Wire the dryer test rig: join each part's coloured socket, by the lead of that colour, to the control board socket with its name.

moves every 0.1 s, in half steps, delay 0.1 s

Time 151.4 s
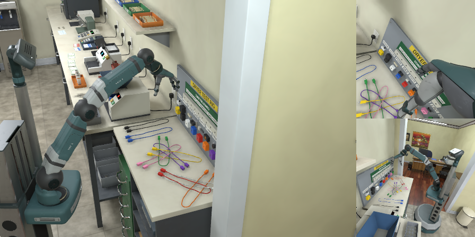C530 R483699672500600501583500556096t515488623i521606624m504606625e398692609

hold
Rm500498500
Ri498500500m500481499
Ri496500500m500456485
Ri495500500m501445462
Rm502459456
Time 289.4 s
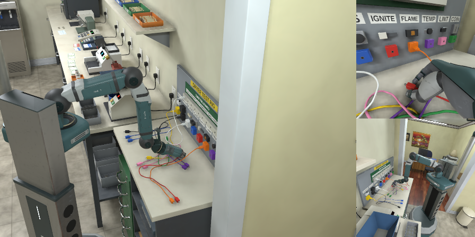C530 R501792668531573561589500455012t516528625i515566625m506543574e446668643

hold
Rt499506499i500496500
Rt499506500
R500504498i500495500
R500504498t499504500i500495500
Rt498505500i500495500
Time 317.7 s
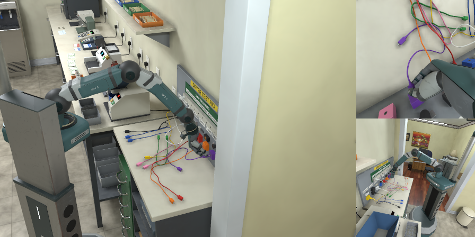C530 R532774642567563461470571563003t514534624i516559625m506545563e445658635

R510498502500498500500
R512498502498498502500t502512497i501488496
R510498502498498502500t502514496i502486495
R509498503t500516494i503483493
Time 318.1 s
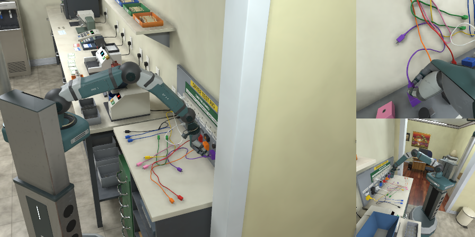C530 R533774642566564461468571562002t517535624i516559625m506545563e445660635

Rt499518493i503480492
Rt499520492i503478490
Rt499522491i504476489
hold
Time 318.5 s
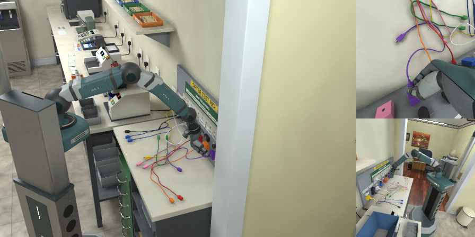C530 R534773642566564461468571562001t517536624i516558625m506545563e446660635

hold
hold
hold
hold
hold
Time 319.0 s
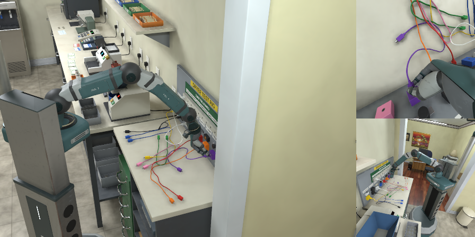C530 R534773642566564461468571562001t517536624i516558625m506545563e446660635

hold
Rt498522491i505476489
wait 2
R506500501t498525489i505473487
R510500502498498500500t499526488i506472486
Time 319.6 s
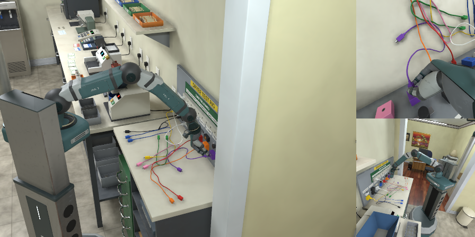C530 R534773642566564461468571562001t516536624i516558625m506545563e446660635

R515498504498496502500t499527488i506471486
R519498505498496502500i505471485
R521498505498496502500
R519498505
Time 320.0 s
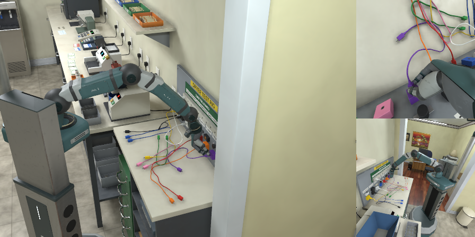C530 R535773643566565462465571561001t517536623i517559625m506545563e446662636

R519498505500498500500
Rt496526488
Rt500526488i504471486
hold
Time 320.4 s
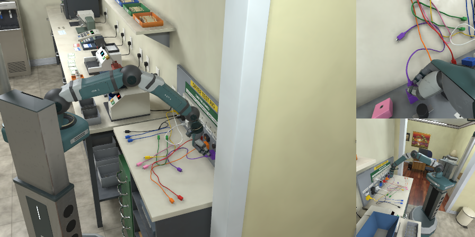C530 R536773643565566462463571560000t519537623i517559625m506545563e446663636

hold
hold
R508500501501502496500
R500500500503504493500
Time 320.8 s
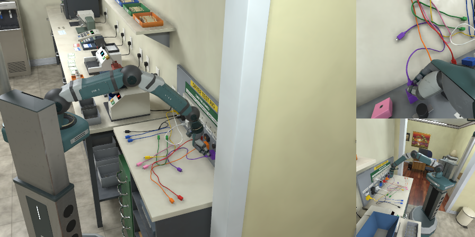C530 R536773643565565462464571560000t520538623i516559625m506545563e446663636

R496502499503504493500
R496502499501504496500
R496500499502502498500
Rt500520492i504477490
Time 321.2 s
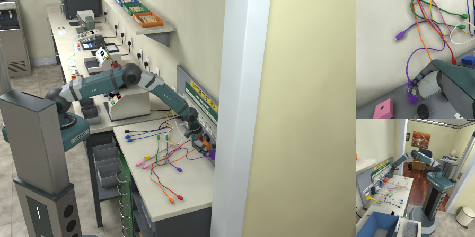C530 R535773643567564461468572562000t518537623i516559625m506545563e446661636

Rt500515495i503482493
Rt500518493i503479491
Rt501522491i504476489
Rt501525489i505474488
Rt501520492i504479491
Rt500507498i500493498
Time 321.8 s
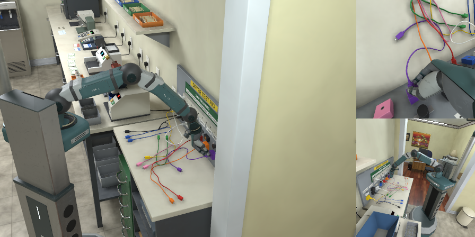C530 R535773643567563461468572562001t517536624i516559625m506545563e446661636

Rt500499500i499501500
Rt500497500i499503500
Rt500495500i499505500
Rt499493500i499505499m500498503
R500500500i500504500m500497505
Ri500501500m500500506
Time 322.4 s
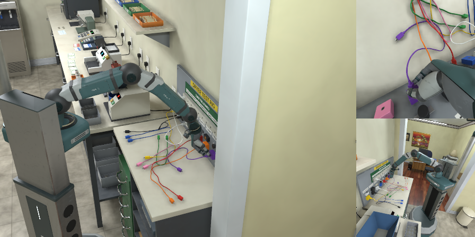C530 R535773643567564461468572562010t517530624i515565625m506544564e446661635

R498498500t499499500m500500504
R486488504
R471478508m500500502
R453472507507510495500m500500502
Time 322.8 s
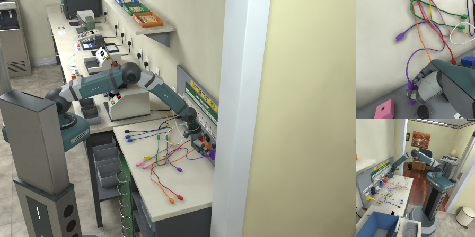C530 R533772643567564461468571562012t516528624i515566626m506543569e444657636

R442472505512524488500m500500502
R443482500520534485500m500500502
R453494495524540484500m500500502
R458502492526542484500m500500502
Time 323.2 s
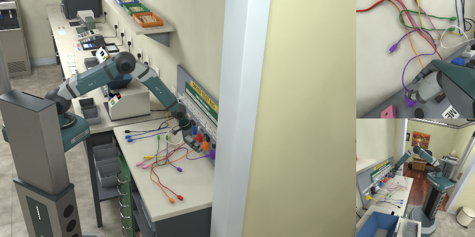C530 R521767644564562456487566574012t516528624i515566626m506543571e439645636

R460504492528542484500m500500502
R460508492530540483500
R462512491530540485500m500501502
R464516491532538485500
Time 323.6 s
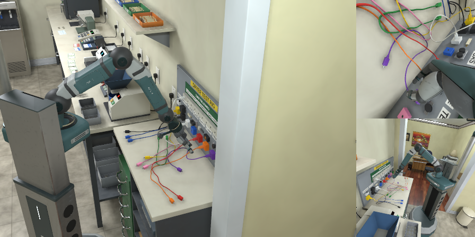C530 R512768642558565450519548585012t516528624i515566626m506543573e437642635

R464518491532536485500
R464520491534536485500
R466520491534534485500
R471522492532530487500
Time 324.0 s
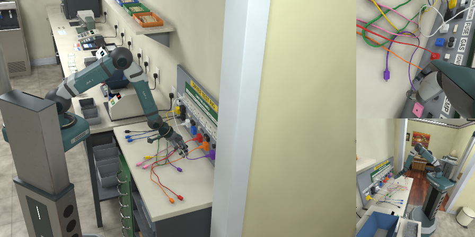C530 R506772640552570451544527586012t516528624i515566626m506544574e437643634

R475526494528526488500
R479534493523520491500
R485540494517514493500
R491538497
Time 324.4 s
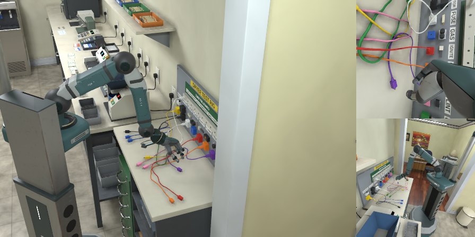C530 R500779639549576458563502578012t516528624i515566625m506544574e442650634

R498528498
R500516500500500500500
R500508500
hold
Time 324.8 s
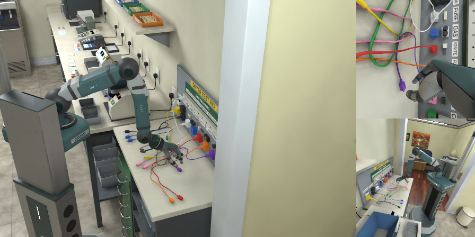C530 R499784638549577459564500577012t516528624i515566625m506544574e444654634

hold
hold
R498512500
R496526501
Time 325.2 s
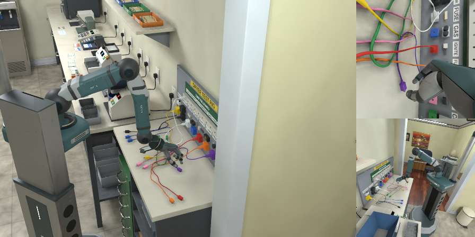C530 R499785638549577459564500577012t516528624i515566625m506544574e444655634

R498530500
R498526500
R498520500
R500514502
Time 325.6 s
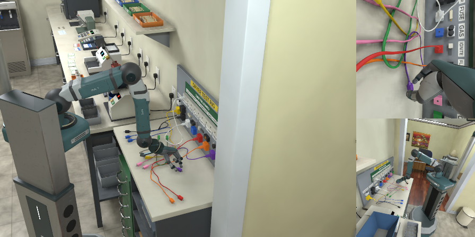C530 R498791638549577459564500577012t516528624i515566625m506544574e446660634

R500508502
R500504500
Rt500500501
hold
Rt501504501i501495500
Rt501505500
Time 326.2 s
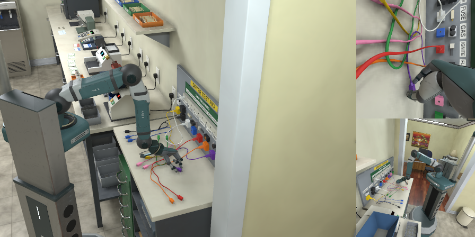C530 R498792639549577459564500577011t514528625i515565626m506544574e446661634

Rt501506500i501494500
Rt501507500i501493500
Ri501493500
Rt500506499i501492499
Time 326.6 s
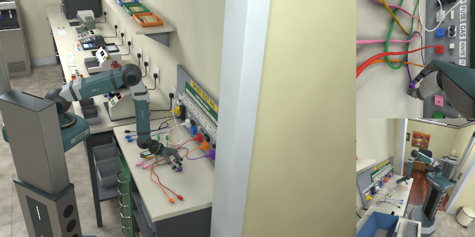C530 R499791639550576459564500577004t515534625i515562627m506544574e446661634

Rt501505498i502491497
Rt502515495i503482494m500500497
Rt503523491i505474489
Rt503526489i505472487m500500497
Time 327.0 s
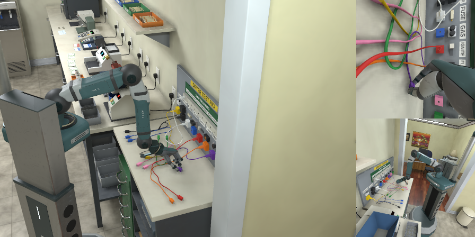C530 R499791639550576459564500577000t515536624i515559626m506544572e446661634

Rt503526489i505472487m500500497
Rm500500497
Ri505472487m500500497
Rm500500497
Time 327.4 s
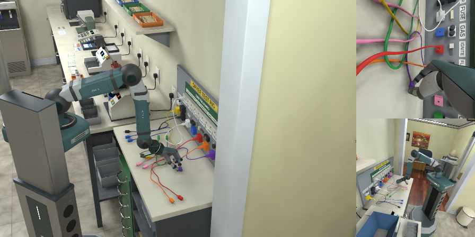C530 R499791639550576459564499577000t515537624i516559626m506544569e446661634

hold
R498502498m500500497
R498486498
R500464500498498500500m500500497
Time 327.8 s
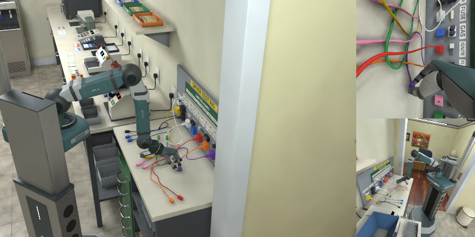C530 R498791639549577459564500577000t515537624i516559626m507544566e446661634

R502438512490490503500t504523490i505475489m500500497
R504422528483480507500t502515495i503482494
R506424542475472508500t502513496i502484495m500501498
R509430549469464509500m500501499
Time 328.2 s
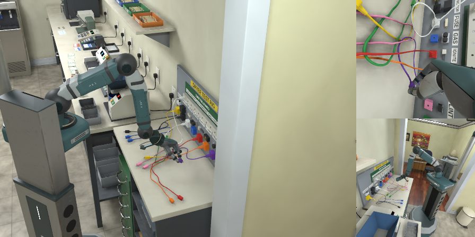C530 R499778643552574457556509582001t515536624i515559626m507544563e441650635

R510434551467460509500t502513496i502486495
R510434553467460509500t503515495i503485494
R508436553469460509500t503518494i503482493
R508436553469458509500t503520492i504480492
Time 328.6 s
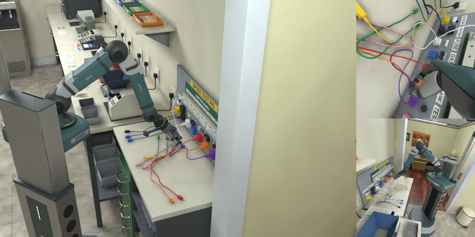C530 R502762655561566457525535590002t515535625i516559626m507545562e430634640

R510436553469458507500t503523491i504478491
R510436553471458506500t503525490i504475489
R508436553471458508500t504527489i503473487
R510434551473458508500
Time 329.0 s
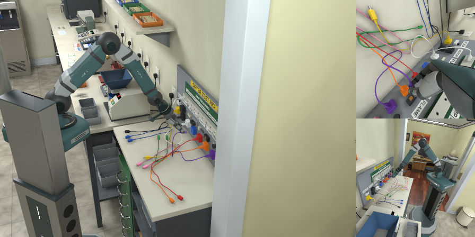C530 R504749665570561463498553585001t514536624i517559626m507545562e424628642

R509440547477460506500
R510450541481466505500t505526489
R517462536484474504500
R525474529488480504500t505524490i505476489
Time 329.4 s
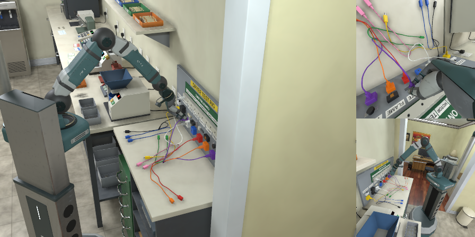C530 R507736675576559473473567569001t515536624i516558626m507545562e418624645

R525488520t504517494i503482494
R522500513t503513496i502487496
R513502506500500500500
R507500503
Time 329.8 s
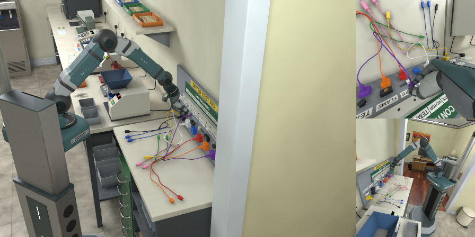C530 R511735679577559475469568566002t516536625i515559626m507545562e420626646

hold
hold
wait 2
R506500501
R513502504
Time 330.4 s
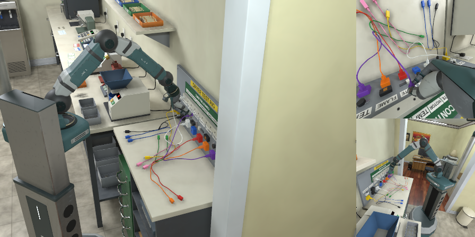C530 R512735679577559475469568566002t516536625i515559626m507545562e421627646

R517502506
R519500507
R517500508
R513502504
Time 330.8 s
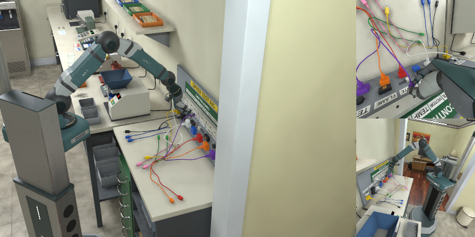C530 R515735680577559475469568566002t516536625i515559626m507545562e423630647

R511500504
R509498503
R509498503500498500500
R511496504498498500500t500513496
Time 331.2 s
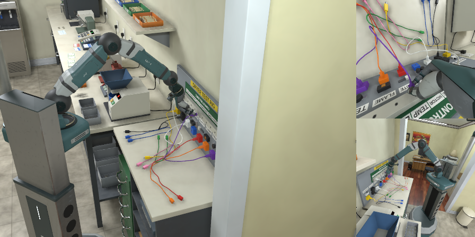C530 R517735681577559475469569566002t516536625i515559626m507545562e424631648

R513496504498498500500t500516495i503483494
R515498504498498500500t500518493i504480492
Rt499520492i504478491
Rt499522491i504475489
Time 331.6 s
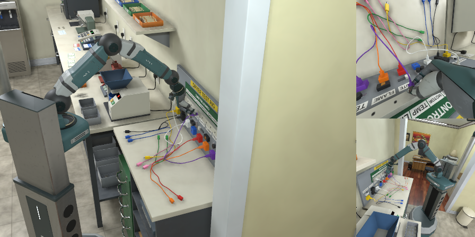C530 R519735681577559476467569565001t518536625i516559626m507545562e425632648

Rt498525490i503473488
Rt499526489i505472487
hold
hold
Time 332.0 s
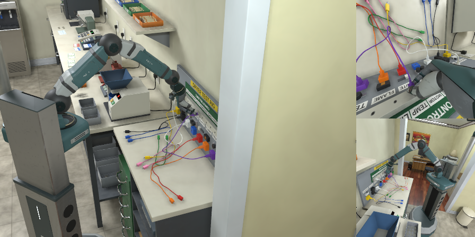C530 R519735681577559476467569564000t518537624i516559626m507545562e425632648

hold
hold
hold
hold
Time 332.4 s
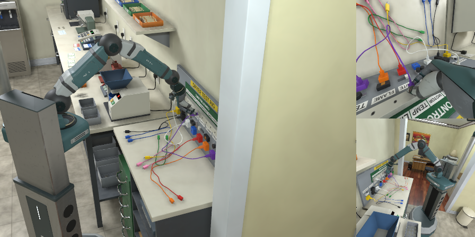C530 R519735681577559476467569564000t518537624i516559626m507545562e425632648

Rt498525489
hold
R509498503t498529487i506469485
R510496502498498500500t498530486i506468483
R515496504
R519496505498498500500
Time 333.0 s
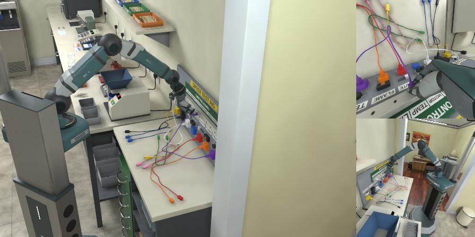C530 R519735681576560476466569563000t518537624i516559626m507545562e425632648

R523496505498496500500
R525498506498496500500
R525498506t501530486
R521498505
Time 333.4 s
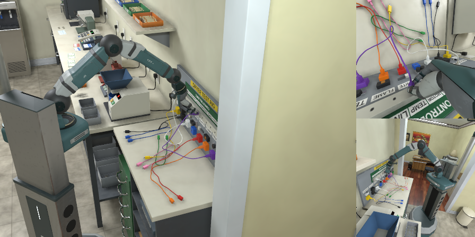C530 R520734682576561476464570562000t518537624i517559626m507545562e426634648

R519496503500498498500
R519498503
hold
hold
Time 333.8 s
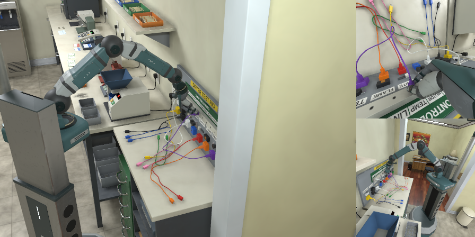C530 R521734682576561476463570561000t520539624i516560626m507545562e426634649

hold
R509500503503504495500
R502500500505506493500
R500502500505504495500
R498502500504504497500
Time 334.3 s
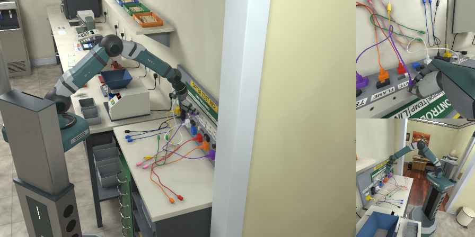C530 R520734682577559476466570563000t519538624i516560626m507545562e425632648

hold
R498500500t501526488i505469486
Rt501522491i504474489
Rt500515494i503480493
Rt500514495i502482494
